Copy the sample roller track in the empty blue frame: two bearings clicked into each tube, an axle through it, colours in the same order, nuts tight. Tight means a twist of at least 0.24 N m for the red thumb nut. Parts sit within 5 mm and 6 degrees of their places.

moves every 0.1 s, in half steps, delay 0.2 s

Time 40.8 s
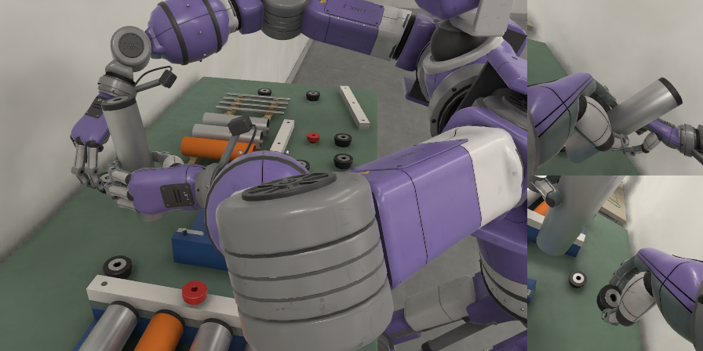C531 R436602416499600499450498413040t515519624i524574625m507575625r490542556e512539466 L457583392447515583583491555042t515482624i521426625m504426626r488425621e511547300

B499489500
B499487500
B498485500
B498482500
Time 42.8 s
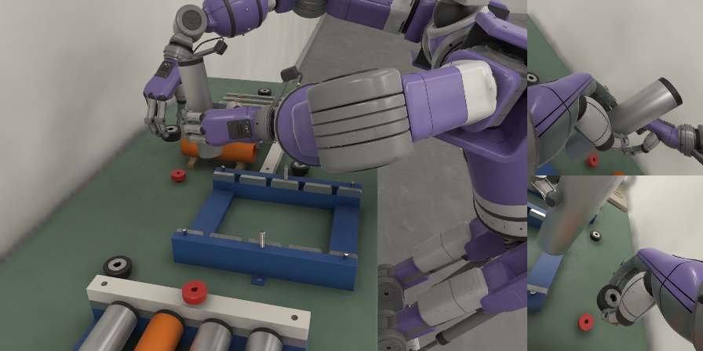C531 R454602470499600499450498413040t515519624i524574625m507574625r490543555e529539518 L475583446447515583583491555042t515482624i521426625m504426626r488425621e528547352

B496461500
B496461500
B495461500
Lt503477495m500508497 B495462500
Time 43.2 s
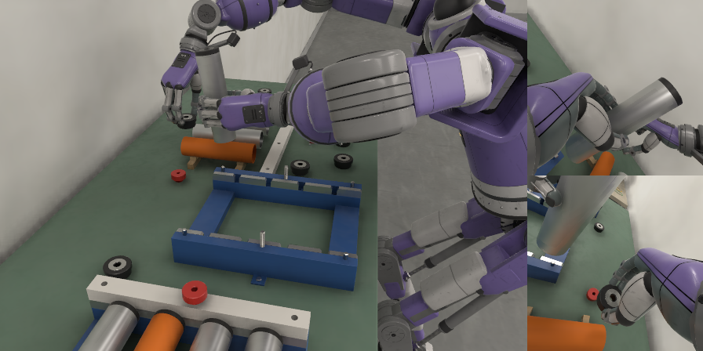C531 R459602486499600499450498413040t515519624i524574625m507574625r490543555e535539535 L481583463447515583583491555042t515482624i521426625m504426626r488425621e534547368

B495462500
B496463500
B496464500
B496466500
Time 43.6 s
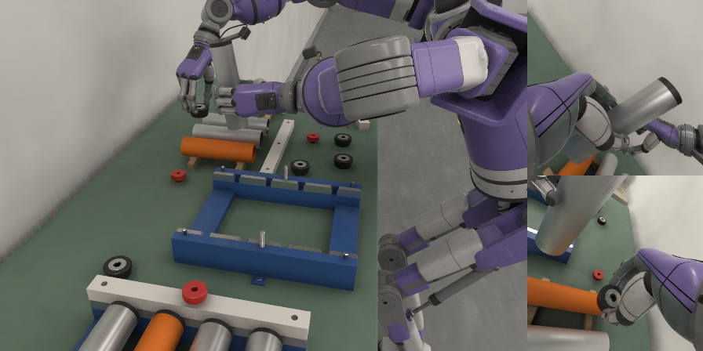C531 R465602502499600499450498413040t515519624i524574625m507574625r490543555e540539551 L486583479447515583583491555042t516482624i521426625m504426625r488426621e539547384

B496467500
B496469500
B496471500
B497473500
